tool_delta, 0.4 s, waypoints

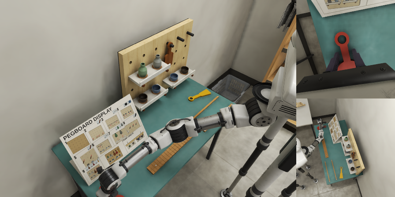R -179 1045 406, -13 99 11, 66 0 75, 40. Base. Camera 1801, 1 70 72, 100 -1 0

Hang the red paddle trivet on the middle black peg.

R500500502500500500460 B500500500
